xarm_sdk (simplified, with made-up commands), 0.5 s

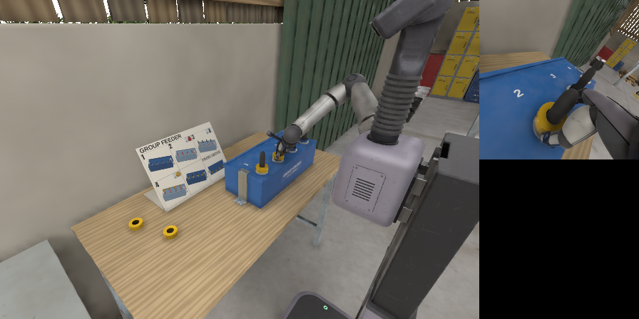R 464 -231 178, 36 8 -93, 19 -98 -1, 45, tips 12 9 104, 20 67 105, 5 66 105, -9 36 47. Base. Camera -24 619 713, 57 -65 -50, -76 -65 0
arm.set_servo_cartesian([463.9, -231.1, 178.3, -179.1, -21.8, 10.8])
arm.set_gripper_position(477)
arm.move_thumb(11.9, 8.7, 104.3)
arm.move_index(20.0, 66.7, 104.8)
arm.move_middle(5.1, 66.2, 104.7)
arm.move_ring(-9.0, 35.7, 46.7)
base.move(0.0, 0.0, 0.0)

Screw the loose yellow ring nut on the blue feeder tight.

arm.set_servo_cartesian([467.1, -227.3, 177.7, -180.2, -21.7, -56.4])
arm.set_gripper_position(320)
arm.move_thumb(16.7, 31.7, 100.7)
arm.move_index(19.1, 57.9, 103.9)
arm.move_middle(5.2, 59.2, 104.0)
arm.move_ring(-9.1, 35.8, 46.6)
